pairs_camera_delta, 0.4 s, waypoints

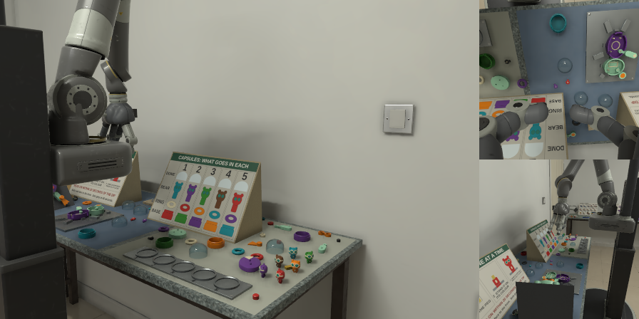R -404 -19 1327, 1 98 19, -72 -12 69, 26, tips 0 -26 158, 30 123 159, 0 24 160, -30 122 159. Base. Camera 441, 1 -99 -15

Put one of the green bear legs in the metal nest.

position x=+82 y=+4 z=-20 rotation rx=-0.2 ry=+27.5 rz=+3.0 grip=+1 thumb thumb_x=+0 thumb_y=+0 thumb_z=+0 index index_x=+0 index_y=+2 index_z=-2 middle middle_x=+0 middle_y=+0 middle_z=+0 ring ring_x=+0 ring_y=+3 ring_z=-3 | base forward=+0 left=+0 turn_left=+0.0
